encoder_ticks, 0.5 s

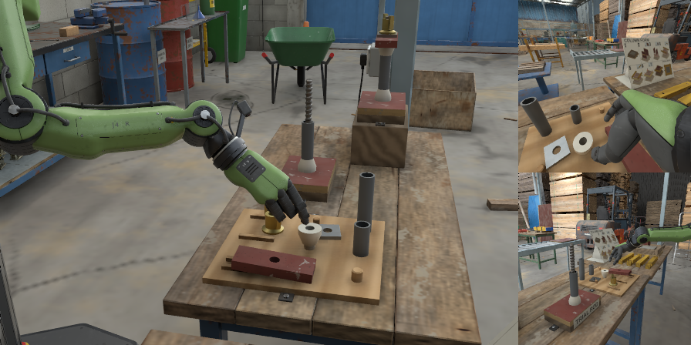R joints -1 35 90 -54 96, 516 -445 93, 51 15 -85, 28 -96 0, 35, tips 15 13 124, 15 81 125, 6 44 74, -10 40 66. Torso joints 810. Base. Camera 194 -1274 530, 28 88 -38, 95 -31 -1
2032,2441,3075,1433,3145,35,15,13,124,15,81,125,6,44,74,-10,40,66,810,0,0,2048

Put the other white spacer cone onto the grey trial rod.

2115,2370,2908,1564,3027,35,15,12,124,15,81,125,6,44,74,-10,40,66,810,0,0,2048
